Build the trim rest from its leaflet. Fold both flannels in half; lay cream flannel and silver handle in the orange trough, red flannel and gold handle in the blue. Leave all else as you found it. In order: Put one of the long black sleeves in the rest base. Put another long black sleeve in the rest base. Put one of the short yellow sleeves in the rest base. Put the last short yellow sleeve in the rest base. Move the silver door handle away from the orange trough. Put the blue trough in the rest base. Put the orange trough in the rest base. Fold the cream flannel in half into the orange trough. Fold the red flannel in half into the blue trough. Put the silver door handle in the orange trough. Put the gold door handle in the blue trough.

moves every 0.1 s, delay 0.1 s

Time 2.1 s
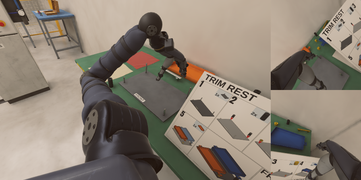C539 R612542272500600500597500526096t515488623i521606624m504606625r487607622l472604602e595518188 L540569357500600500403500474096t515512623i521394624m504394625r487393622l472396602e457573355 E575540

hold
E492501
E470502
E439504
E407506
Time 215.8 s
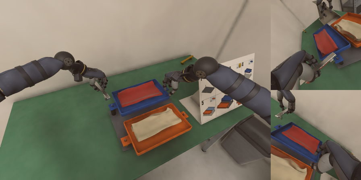C544 R544603352492600497460499591013t515527624i515566625m506543574r490540566l479539560e619573281 L458610367499600500418500443013t516467624i520439626m504440625r487442622l472443609e387558294 E503545

R539496459500498499500 L546500476499474499500e513507512
R546497465500499498500 L547500476500473499500t498484495r501504498
R552497476500498497500 L548499476500473500500
R556497489500498497500 L549499475500472500500
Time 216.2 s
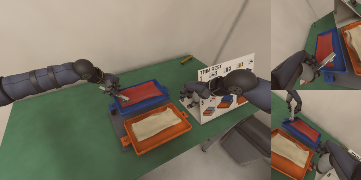C544 R561602333494600498458499591013t515527624i515566625m506543574r490540566l479539560e634566259 L478609356500600500445500416013t516467624i520439626m504440625r487442622l472443609e393559299 E503545

R553498502501499498500 L549499476501472500500
R545499511501499498500 L548500476500473500500e560505530
R535500513500499498500 L548501475499473500500e566500527
R526500511 L548501476500472500500e573502521
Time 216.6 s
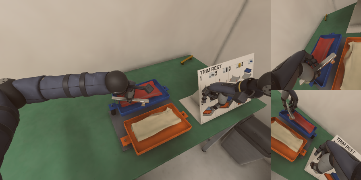C544 R583601333498600500456500590013t515527624i515566625m506543574r490540566l479539560e639558245 L499608345500600500484500401013t515468624i520439626m504440625r488442622l472443609e414562312 E503545

R515500506501500499500 L548500476500473500500e575500514
R505500502 L546503475500474500500e573491508
L538510478500478501500e563489502
L529519484500483501500e549503496
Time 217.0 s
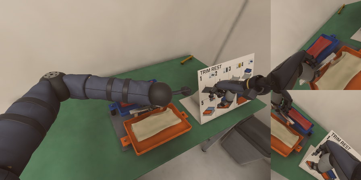C544 R591601336499600500455500589013t515527624i515566625m506543574r490540566l479539560e639558244 L520610334500600501525501403013t515468624i520439626m504440625r488442622l472443609e446561319 E503545

L517524491500490500500e528511495
R499500500 L506524496499496499500
L500514500
L499505500
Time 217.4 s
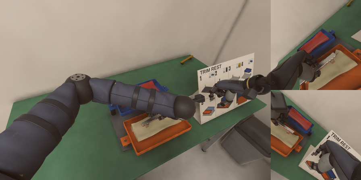C544 R591601336500600500455500589013t515527624i515566625m506543574r490540566l479539560e639558244 L529619329499600500541500409013t515468624i520439626m504440625r488442622l472443609e460564317 E503545

hold
hold
L500508500
L500516500
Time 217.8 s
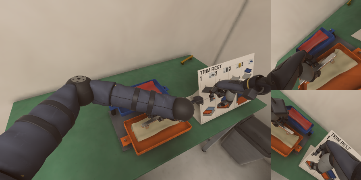C544 R591601336500600500455500589013t515527624i515566625m506543574r490540566l479539560e639558244 L529621329500600500541500409013t515468624i520439626m504440625r488442622l472443609e460565317 E503545

L499520500e501517496
L499519500e499521495
L500516499e500518495
L500511499501500500500e501509497
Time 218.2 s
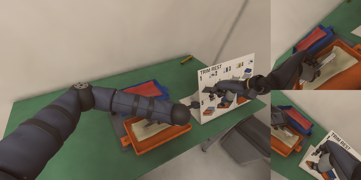C544 R591601336500600500455500590013t515527624i515566625m506543574r490540566l479539560e639558244 L529629329500600500541500409013t515468624i520439626m504440625r488442622l472443609e460571315 E503545

hold
hold
Lt497484495m501502500r500503499
hold
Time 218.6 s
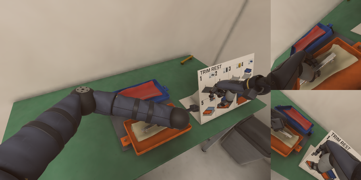C544 R591601336500600500455500590013t515527624i515566625m506543574r490540566l479539560e639558244 L529632329500600501541501409013t515468624i520439626m504440625r488442622l472443609e460574314 E503545

L500500500t498488496i500508497r500502499
Lt500496499i500503499m500501499r500501499
Lt501501500i500499500m499500499r501500500l500499500
L499500500t501502500i500497500m499498499r501499500l500497500
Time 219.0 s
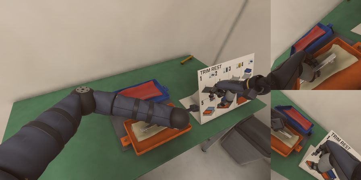C544 R591601336500600500455500590013t515527624i515566625m506543574r490540566l479539560e639558244 L529632329500600501541501409014t514468624i521439625m504440625r487441622l472443609e460574314 E503545

Lt500503500i500496500m499496500r500497500l500496500
Lt500503500i500495500m500495500r500496500l500495500
Lt500511500i500489500m500488501r500485500l498484500
Lt500509500l499485500
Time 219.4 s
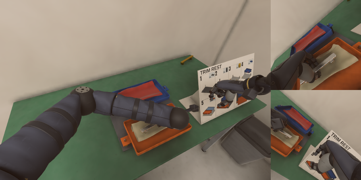C544 R591601336500600500455500590013t515527624i515566625m506543574r490540566l479539560e639558244 L529632329500600501541501409021t515472625i521435625m503436625r488439622l472439609e460574315 E503545

Lr500490499l500489500
Ll501495500
Ll501498500
hold
